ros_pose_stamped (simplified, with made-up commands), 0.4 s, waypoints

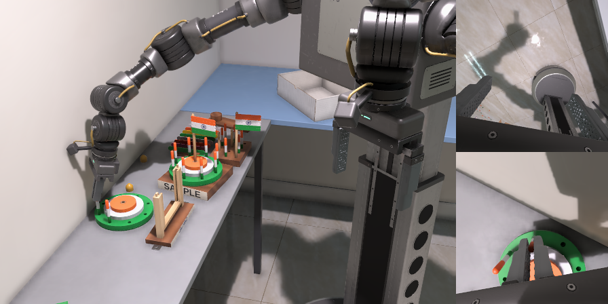R 614 -456 84, 28 -6 -96, -18 -98 0, 7. L 491 397 507, 0 0 -100, 0 -100 0, 110. Base. Camera 1019 827 908, -49 -73 -47, -83 56 -2
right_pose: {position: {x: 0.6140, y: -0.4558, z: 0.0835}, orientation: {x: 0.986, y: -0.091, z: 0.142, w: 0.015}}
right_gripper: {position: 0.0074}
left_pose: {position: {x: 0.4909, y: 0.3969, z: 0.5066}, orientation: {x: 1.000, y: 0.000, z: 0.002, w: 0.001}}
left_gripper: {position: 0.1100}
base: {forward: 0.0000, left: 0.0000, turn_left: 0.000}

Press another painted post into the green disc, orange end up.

right_pose: {position: {x: 0.6157, y: -0.4571, z: 0.0804}, orientation: {x: 0.986, y: -0.090, z: 0.139, w: 0.012}}
right_gripper: {position: 0.0004}
left_pose: {position: {x: 0.4952, y: 0.3943, z: 0.5060}, orientation: {x: 1.000, y: 0.000, z: 0.000, w: 0.000}}
base: {forward: 0.0003, left: 0.0000, turn_left: 0.001}
